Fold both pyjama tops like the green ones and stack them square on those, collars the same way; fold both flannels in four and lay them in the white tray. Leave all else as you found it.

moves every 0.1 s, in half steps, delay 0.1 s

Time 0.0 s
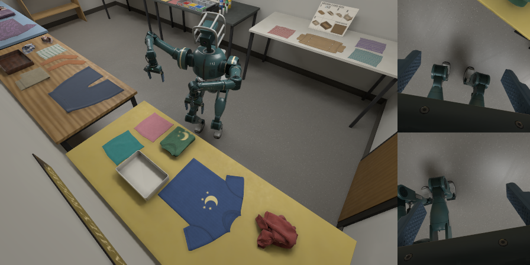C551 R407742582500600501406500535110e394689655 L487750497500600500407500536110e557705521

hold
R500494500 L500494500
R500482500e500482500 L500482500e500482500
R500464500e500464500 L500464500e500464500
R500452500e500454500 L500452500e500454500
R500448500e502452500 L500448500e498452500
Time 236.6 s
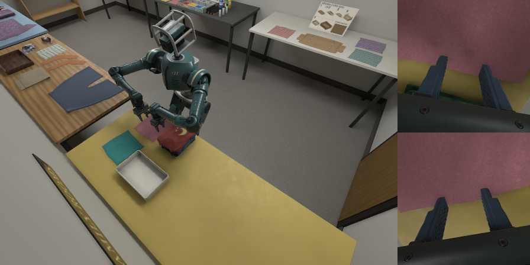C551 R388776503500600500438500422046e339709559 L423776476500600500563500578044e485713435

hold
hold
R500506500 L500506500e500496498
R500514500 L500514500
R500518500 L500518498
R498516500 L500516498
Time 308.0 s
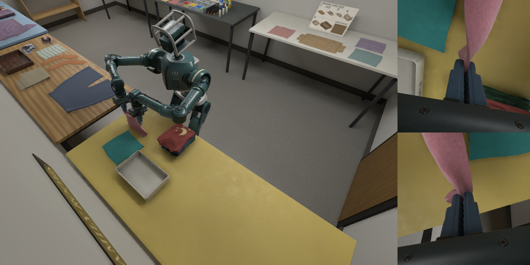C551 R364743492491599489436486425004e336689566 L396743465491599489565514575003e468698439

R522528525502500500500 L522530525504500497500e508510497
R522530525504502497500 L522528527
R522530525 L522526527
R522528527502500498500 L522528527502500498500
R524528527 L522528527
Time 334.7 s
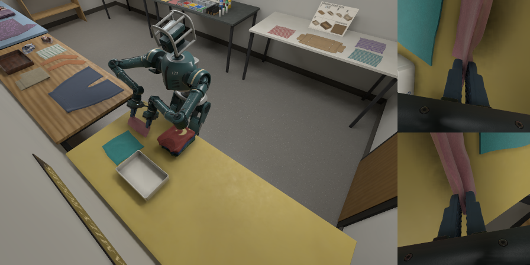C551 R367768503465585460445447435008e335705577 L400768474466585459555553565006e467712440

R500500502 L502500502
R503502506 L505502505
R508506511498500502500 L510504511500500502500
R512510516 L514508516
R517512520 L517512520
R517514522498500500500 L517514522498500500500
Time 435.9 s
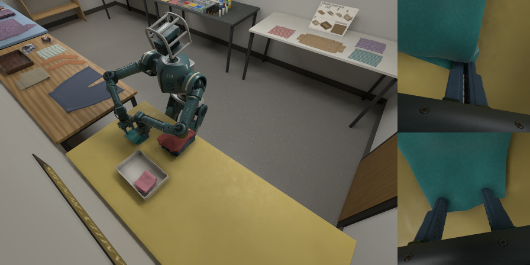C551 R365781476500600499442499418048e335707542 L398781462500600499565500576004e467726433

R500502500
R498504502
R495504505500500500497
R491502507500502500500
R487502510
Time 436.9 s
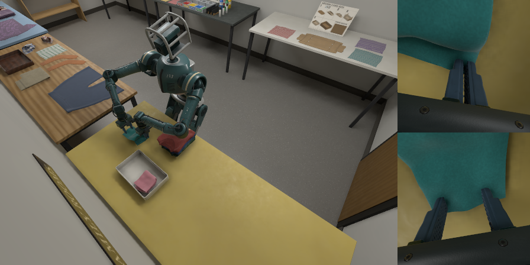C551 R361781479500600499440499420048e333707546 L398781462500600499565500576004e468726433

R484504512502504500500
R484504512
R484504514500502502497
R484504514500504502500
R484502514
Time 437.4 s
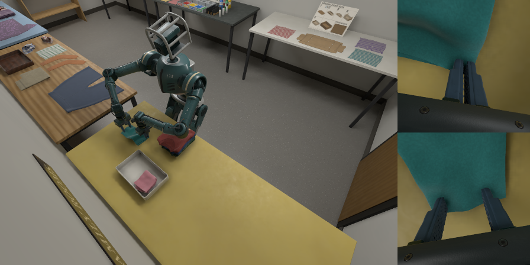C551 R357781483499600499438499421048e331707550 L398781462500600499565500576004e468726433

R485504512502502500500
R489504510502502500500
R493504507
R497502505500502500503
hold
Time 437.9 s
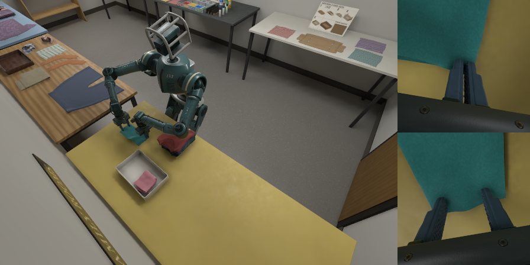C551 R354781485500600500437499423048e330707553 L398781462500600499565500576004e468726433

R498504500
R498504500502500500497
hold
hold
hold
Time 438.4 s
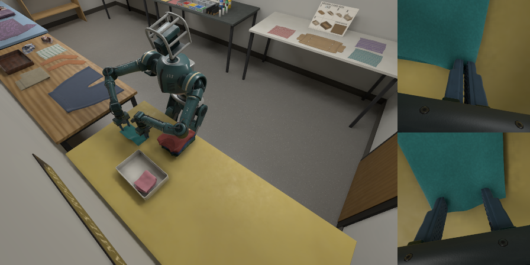C551 R354781485500600500436500423048e330707554 L398781462500600499565500576004e467726433

R500486500 L500488498500500500506
R500470500500498500500 L500472498500498500516
R500462500500492498500 L500462500500492502500
R502462498500486498503 L498460502502486502512
R501468492497478496500 L495466505503478504500
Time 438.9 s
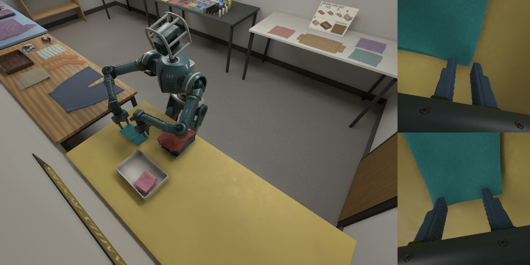C551 R354775485501600500439500420048e330704554 L399775462499600500562501578024e468724432

R498476486497474494500 L493474507503472504512
R498482482497472494500 L491482511505470503500
R499486478497470496500 L489484512505470505512
R499488478497472496500 L489488512503470506500
R501490480499472494504 L489492512503470506505
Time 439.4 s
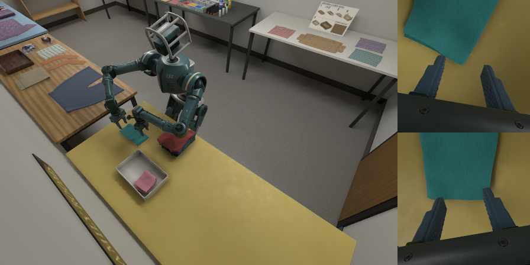C551 R354770481505600498461500408051e330703553 L396769464495600502539500592051e467724432

R501494480499470494500 L488494514501470506500
R503496477499470494508e507498479 L488494516501470506504
R505496475499470494500e509496475 L486496518501470506500
R505496475499470494503 L486496518501470506503
R505496475501470494500 L484496518499470506500
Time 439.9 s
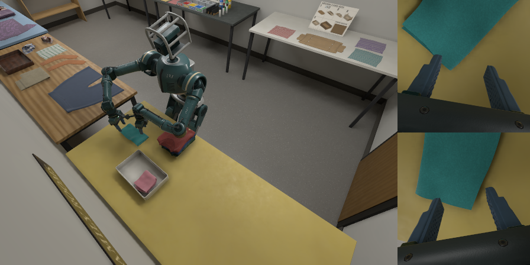C551 R354768474511599500489501401062e332702548 L393768468489599501512501599062e465726434

R507496475501472494504 L484496518499472508504
R509498475499472494500 L484498518501472508500
R509498477499470494504 L484498516501470506504
R511498478499470494500 L484498516499470506500e483502508
R512498482499470494503 L482498515499470506503
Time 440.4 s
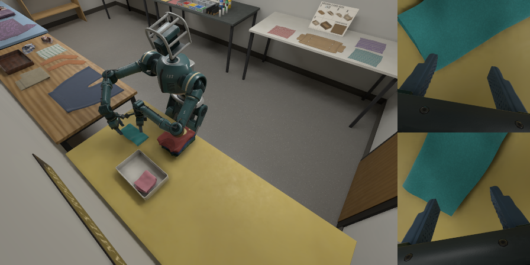C551 R356767468516599504517501401070e335704540 L389767473483599497483501599069e461728436

R513500488499470494500 L482498513501470506500
R513500490499470494503 L483500508501470506503
R513502494501470496500 L483502506499470504500
R515504494502470498500e513494478 L482504504498470502500
R513508494502470500500e514498482 L482508504500470502500
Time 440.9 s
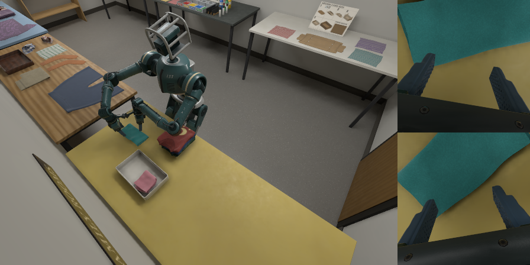C551 R360767465519598510544500410076e339705534 L384767476480598490456500590075e456730440

R514510496500470500505e512502482 L484510504500470502505
R516514496500470498500 L484512502498470500500
R513512494502470498500 L482514502498470500500
R514514496502470498500 L482514500498470502500
R514516496500472500503 L482516498498472502504
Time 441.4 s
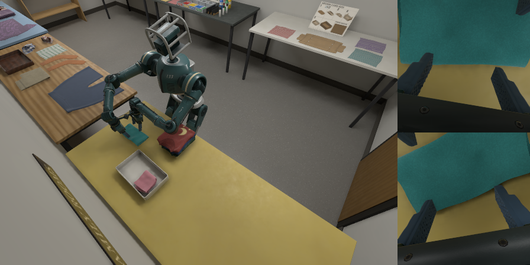C551 R363770463517597516568500426081e342706529 L379770476483597484433500574080e451732445

R512514496500476500500 L486514498498476502500
R508510499502484500500 L490510499500482502500
R506506499500492500500
L498500500500498500500
L500500500
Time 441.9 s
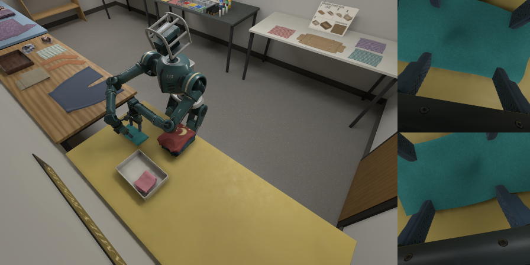C551 R366773463514597519579500438084e345707525 L376772476485597481421500562084e448734448

hold
R500502500 L500502500
R500510502 L500510500
R500520502 L500520500502500498500
R502524502498498500500 L500526500504500497500
R502524502 L500526500504500497500
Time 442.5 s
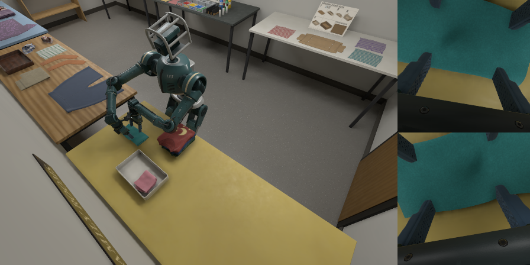C551 R366775463515597519578500438084e345708526 L376774476485597481421500562084e448735449

R501524504498500502500 L500524500
R501524504498500502500 L500522500502500498500
R502514502 L500514500
hold
hold
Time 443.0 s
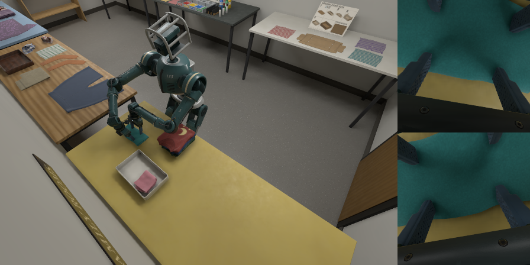C551 R366781464513598517579500439084e345711526 L376780476487598484421500562084e449737450

hold
R500502500 L500502500
R500506500 L500506500
R500508500 L498508498
R500506502 L498508498
R500506502
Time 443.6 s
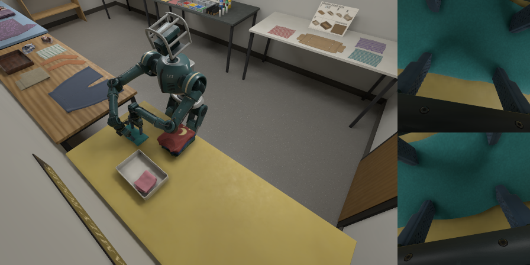C551 R366781464513598517579500439084e345712526 L376781476487598484421500562085e449738450

R500508502 L500508500
R500508502500500500495 L500508500500500500494
hold
R500508502
L500508498
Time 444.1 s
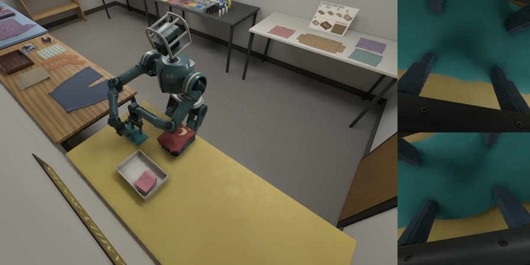C551 R367782464513598516579500439079e345712527 L376781476487598483421500562079e449738450

R500510502500500500495 L500508498502500500495
hold
R500508502502500498500
L500508500500500500500
R500510502502500500494 L500510500500500500494
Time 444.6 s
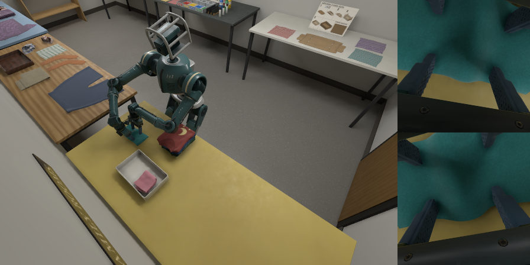C551 R367782464513598517579500439075e345712527 L376781476487598484421500562074e449738450

hold
R500508502 L502508500
hold
R500508502500500498495 L500508498500500500495
hold
L500510500
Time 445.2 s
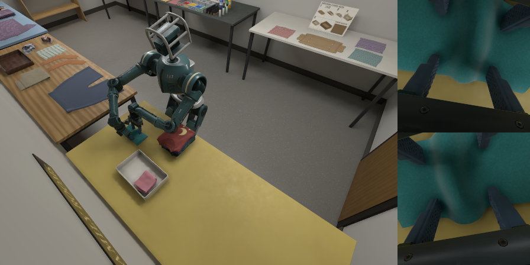C551 R367782464513598516579500439064e345712527 L376781476487598483421500562064e449738450

R500510502
R500510502502500500495 L500508500502500500494
hold
hold
hold
R500508502500500500494 L502510498500500498495
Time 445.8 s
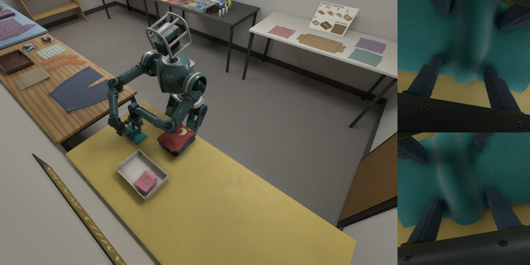C551 R367782464513598517579500439060e345712526 L376781476487598483421500562058e449738450

hold
R498510502 L500508500
hold
R498510502502500498495 L500510500502500500495
hold
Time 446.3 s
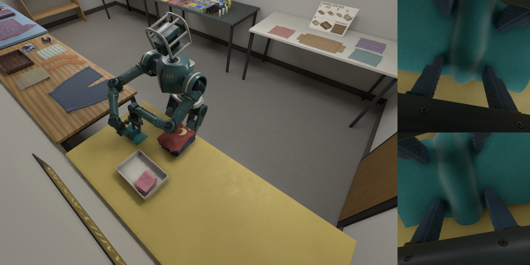C551 R367782464513598516579500439054e345712527 L376781476487598483421500562054e449738450

L502508498
hold
R500510502500500500495 L502510498500500500494
hold
R500508502
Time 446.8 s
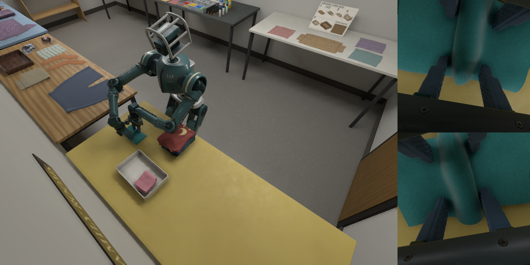C551 R367782464513598516579500439045e345712527 L376781476487598483421500562043e449738450

L500510500
R500510502502500500494 L500508500502500498495
hold
L500510500500500500500
hold
R498508502500500500495 L502510500500500500495
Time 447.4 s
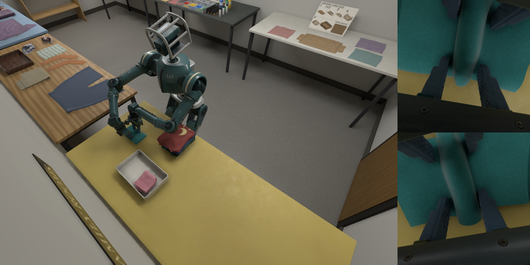C551 R367782464513598517579500439039e345712527 L376781476487598483421500562039e449738450

R498510502
hold
hold
R498510502502500498494 L502510500502500498494
hold
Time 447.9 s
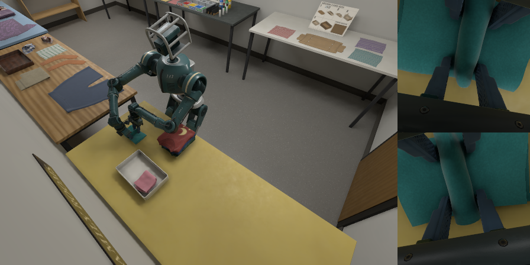C551 R367782464513598516579500439031e345712527 L376781476486598483421500562030e449738450

hold
hold
R500510502500500500494 L500508500500500500495
hold
L500510498
R500510500502500500500
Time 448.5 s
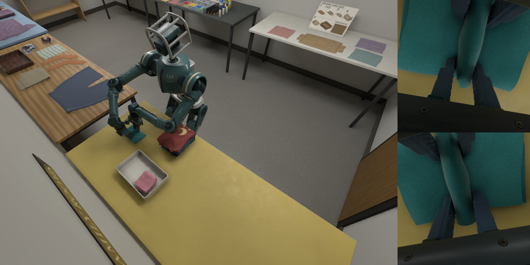C551 R367782464513598516579499439025e345712527 L376781476487598483421500562025e449738450

R500510500502500500493 L502510500502500498494
hold
L500510500
hold
R500508502500500500491 L500508500500500500493
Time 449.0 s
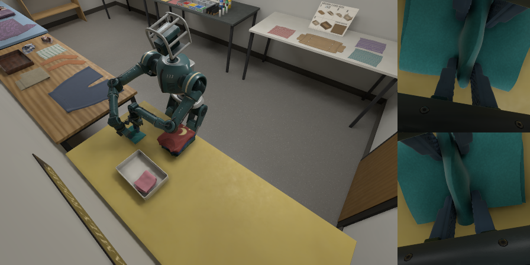C551 R367782464513598517579500439022e345712527 L376781476487598483421500562020e449738450

hold
R500510502
L502510500
R500510502502500498490 L500510500502500500492
R500510502502500498490 L500510500502500500492
R500510500502500500491 L500510502502500498494
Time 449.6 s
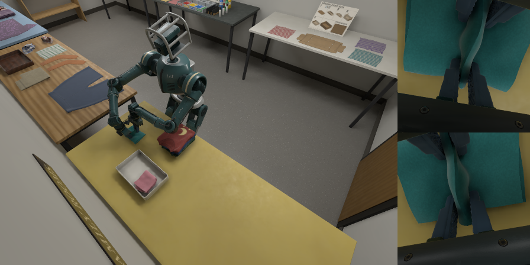C551 R367781464513598516579500439018e345712527 L376781476487598483421500561011e449738450

R500510500500500500491 L500510502502500498494
R500510500500500500491 L500510502502500500495
L500510502502502500495
L500510502502502500495
hold
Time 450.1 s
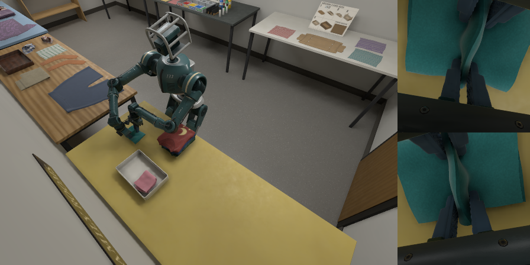C551 R367782464513598517579500439017e345712527 L376781475487598483421500561010e449738450

hold
hold
R500496502 L500498502
R500482502 L500482502
R500462500 L500462502
R500446500500502500500 L500444502
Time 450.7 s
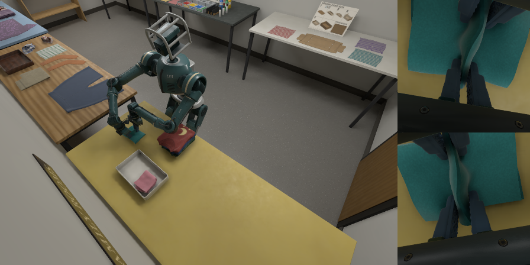C551 R367779464513598517579500439016e345711527 L376779476487598484421500562010e449737450

R498436498500508500500 L500436498500506500500
R498436498500512500500 L501436496500512500500e491456479
R497440496500516500500 L503440492500516500500e496442470
R495448497500518500500 L505448489500518498500e500442470
R497462494500522498500 L504462487498524498500e504452473
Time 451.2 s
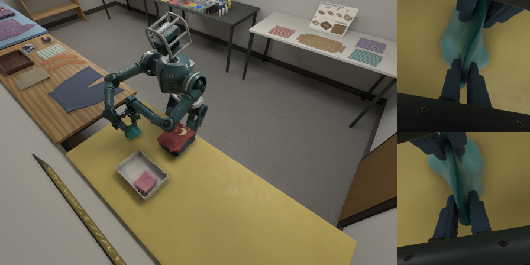C551 R366762463514598515573500431016e342704528 L377762474486598485427500568010e447728445

R497472494500526498500 L504472485498528498500e511464476
R497478492498528498500 L504478481498530498500e513474480
R497480490498528498500 L505480477498530498500
R496482488498528498500 L505482475498530498500
R494484487498530498500e497490505 L504484473496530501500
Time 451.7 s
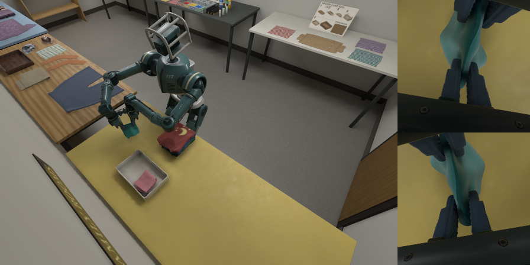C551 R365755461519598509553498416016e341701530 L378755469483598487447502585010e449718439

R494486487498530500500e497486505 L502486473496530501500
R496488486496528501500 L502488471496530499500
R496490486496528499500 L502490469498530498500
R494490487498528498500 L500488470498530498500
R494492487498528498493 L498492472498530498500
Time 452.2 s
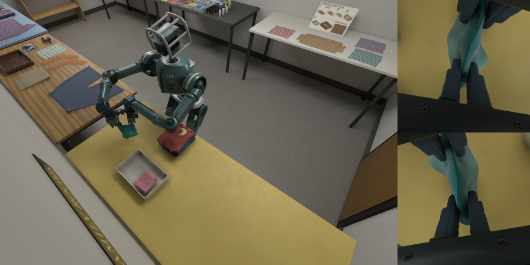C551 R364751458521598501528494404014e340699531 L378751462481598489472505596010e454715435

R496492484498528498493 L496494472496530499500
R496492486496528501494 L494494473496528501500
R496494486496528501495 L495494475496530501500
R494494487494528501495 L493494475494530501500
R494494487494530501500 L493494475494530501500
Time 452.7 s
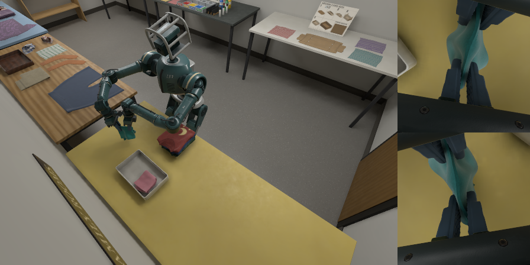C551 R363749454521597492502491400011e339698532 L377749454479597492499508600010e457713433

R494494487496530501500 L491494475494530503500
R496496486496528503500 L490494473494530503500
R496496484494528503500e498492502 L492496473494530501500
R496496486494530501500e497490505 L490496473494528501500
R496496486494530501500e498492502 L490496473494528503500e506498497
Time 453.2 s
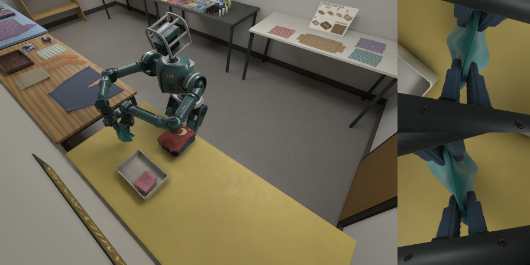C551 R361748450516597482476486404011e339697534 L375748447475597493525513596010e459711431

R496498486496530501500 L490496473494530503500e504502497
R494498485496530501500 L490498473494530501500e500504500
R494496485494528503500 L488496471494530501500e500496500
R494496487494528503500 L490498473494530503500
R496498484494528501500 L490498473494530503500
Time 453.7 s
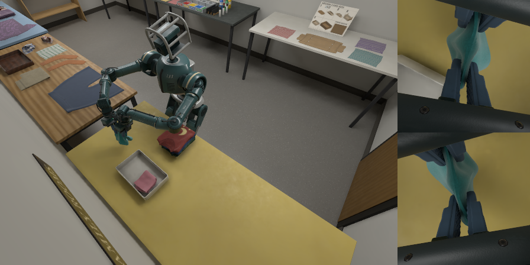C551 R360747447508596475452482414011e339695534 L372747439472596496549518585010e460710431

R496500486496524501500 L493500477496524501500
R497500492498518500500 L494500483498518500500
R497498496
L498500498
hold
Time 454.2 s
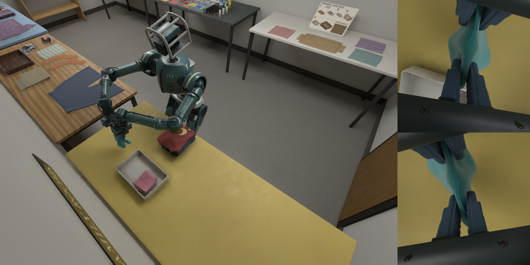C551 R359747444504596471439479423011e339695533 L370747435471596498561521576010e460709431

hold
hold
hold
hold
hold
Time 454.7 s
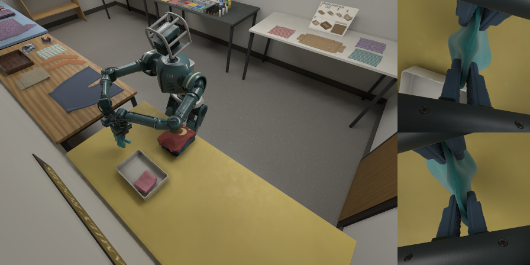C551 R359747444504596471439479423011e339695533 L370747435471596498561521576010e460709431

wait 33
B500504500
B500509500
R502500498 B500515500
B500521500
B500526500
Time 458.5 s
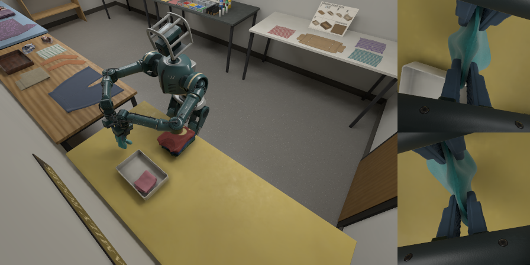C551 R362747441504596471439479423011e342695531 L374747432471596498561521576010e462709429

B500530500
B500532500
B500534500
B500535500
B500536500
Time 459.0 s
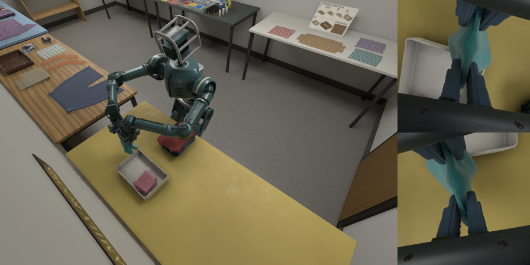C551 R375747430504596471439479423011e354695520 L387747421471596498561521576010e475709418

B500535500
B500533500
B500531500
B500527500
B500523500
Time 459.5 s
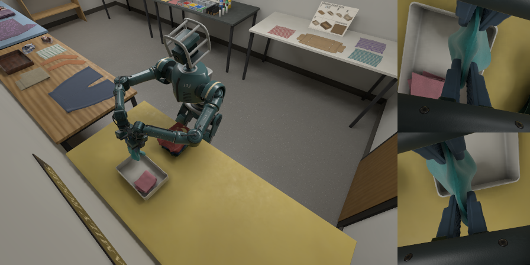C551 R389747418504596471439479423011e368695508 L401747409471596498561521576010e489709406

B500518500
B500512500
B500506500
hold
hold
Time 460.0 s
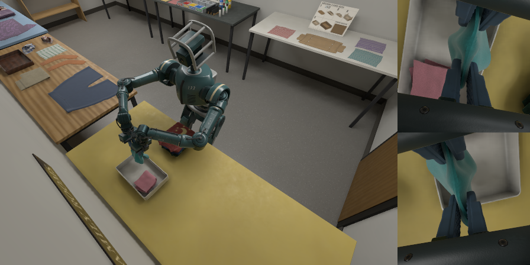C551 R395747414504596471439479423011e375695503 L406747404471596498561521576010e496709401

L500500500
hold
hold
R493498491496500503500 L493498491496502503500
R483494478493500505500 L483494478493502505500
R471492466491502509500 L471492466489502510500
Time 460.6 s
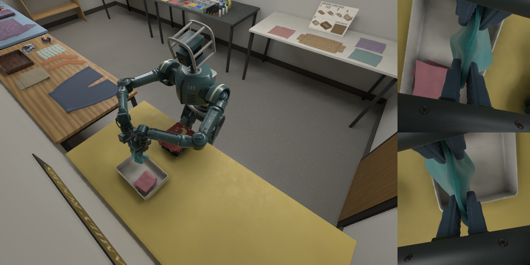C551 R393747413503595470440477423011e375695503 L405746403469595496561522576010e495709401

R464492456487502512500 L464492458487502512500
R461492453485500512500 L461492453485500512500
R461494453484502512500 L461492453484500514500
R461494453484502512500 L461494453482502515500
R459496453484502514500 L461496451484502514500
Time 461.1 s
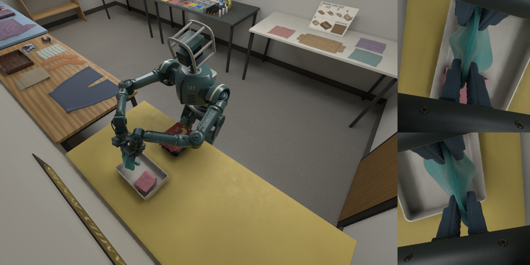C551 R384745401493591459442463427011e378695498 L395744391460590486558537572010e492708402

R457498449484500514500 L457498449484500514500
R457502447484500514500e519506477 L455498448484500514500
R457502447484500512500e523502473 L455500448484500514500
R457502451485500512500e523506473 L457500447484500514500
R462502457485502512500 L464502454484500512500
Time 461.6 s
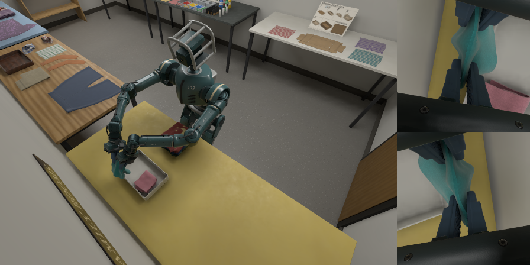C551 R372745387483583447448447433010e383697492 L384744378449582474553553566010e485708406

R469508464485502512500 L469506464485500512500
R476528473487500510500 L476528473489500510500
R483548482491500507500 L483550482491500507500
R500554500493500507500 L500556500491500507500
R515544518493500507500 L517548520493500507500e542534480
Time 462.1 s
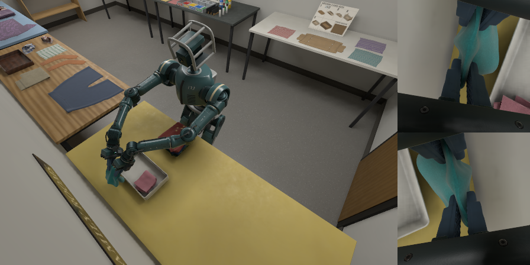C551 R366752380476576439452436439010e388702487 L377752370443575466549564560010e480711411

R527530535495500505500 L531530534495500505500e551526473
R532520540 L534518540e549518475
R529512536 L531512536e540512480
R522504527 L524506527
R512502515 L512502515
